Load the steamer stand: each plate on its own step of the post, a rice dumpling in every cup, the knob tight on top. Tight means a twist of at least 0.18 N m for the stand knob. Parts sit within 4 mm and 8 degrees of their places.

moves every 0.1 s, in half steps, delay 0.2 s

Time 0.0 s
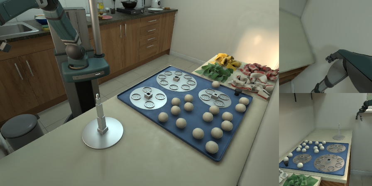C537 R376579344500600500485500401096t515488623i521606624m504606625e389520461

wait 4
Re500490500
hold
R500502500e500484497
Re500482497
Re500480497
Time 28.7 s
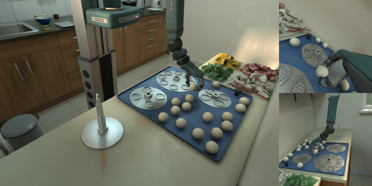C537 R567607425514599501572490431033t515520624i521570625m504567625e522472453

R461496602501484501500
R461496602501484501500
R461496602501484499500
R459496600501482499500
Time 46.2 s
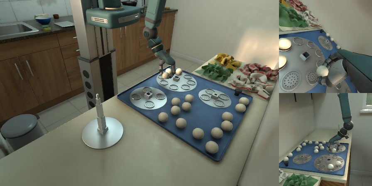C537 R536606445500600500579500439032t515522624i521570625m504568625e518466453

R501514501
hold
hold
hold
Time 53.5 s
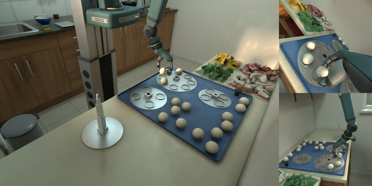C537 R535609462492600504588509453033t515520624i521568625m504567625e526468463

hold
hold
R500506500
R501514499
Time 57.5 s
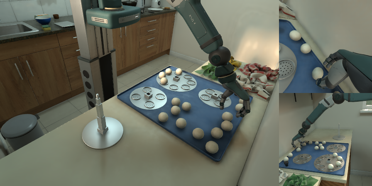C537 R596608374493599492582501443049t515515624i521579625m504579625e521503441

R500514500
R500526500t500505500i500495500m500495500
R500532500
R500530500
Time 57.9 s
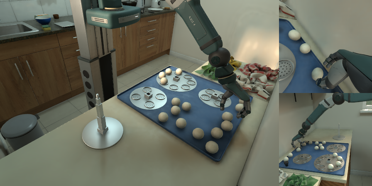C537 R596610374494599491582500443049t515515624i521579625m504579625e521506441

R499520501t500504500i500496500m500495500
Rt500499500i500496500m500495500
Rt500498500i500496500
Rt500499500i499500500m500501500
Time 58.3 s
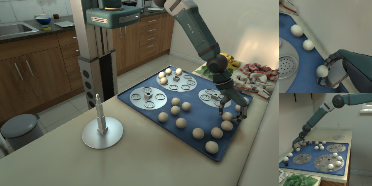C537 R596615374494599491582500443038t515520624i521573625m504573625e521510441

Rt500505500i500499500m500501500
Rm500500499
R500498500m500499500
R500484500i500497500m500498500
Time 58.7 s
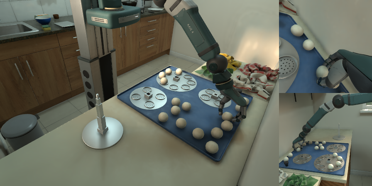C537 R596615374494599491582500443038t515519624i521572625m504572625e521510441

R496470504t500504499
R481470523i499496499
R461480547m500497499
R446486569501498501500
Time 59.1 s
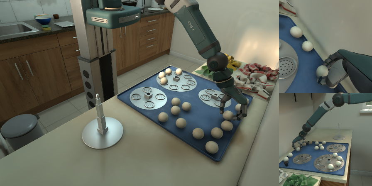C537 R595611375494599491582500443035t515521624i521572626m504571625e521501441

R436490581
R432494585501496501500
R430494586
R430494586501496501500
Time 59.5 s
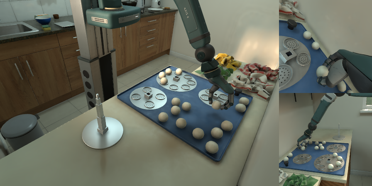C537 R583608391495599491583499444034t515521624i521571625m504570625e520483444

R430494586501496501500
R430496586501496501500
R432496588501496501500
R432494588501494501500
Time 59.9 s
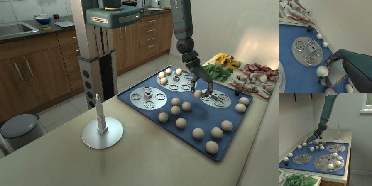C537 R568606410495599491584499446034t515521624i521570625m504569625e518471449

R433496584501494501500
R443502571501496501500
R458510555501496501500
R476522533
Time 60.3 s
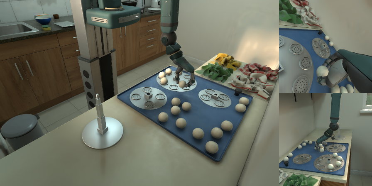C537 R553605428495599491587500450034t515521624i521570625m504569625e518466453

R491530514
R499522501
R501508501
hold
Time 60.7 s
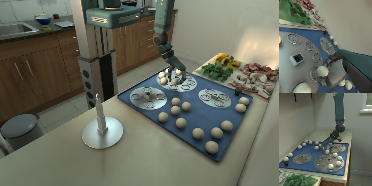C537 R548610434495599491587500451034t515521624i521570625m504569625e520470452

hold
R500506500500500500500
R501512499
R500514500
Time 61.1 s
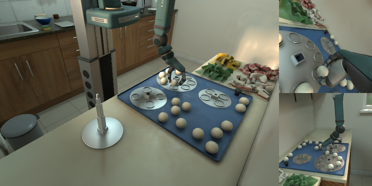C537 R548611434495599491587500451033t515521624i521570625m504569625e520470452

R499514499t500503500i500499500m500500501
Rt500501500m500500501
R500504500t500499500i500501500m500501500
R500502500t500496500i500503500m500503499
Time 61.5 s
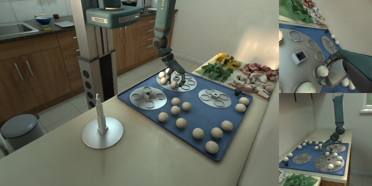C537 R548614434495599491587500451034t515521624i521571625m504570625e521473451

Rt500494500i500505500m500505499
Rt500494500i500506500m500508500
Rt500497500i500505500
hold
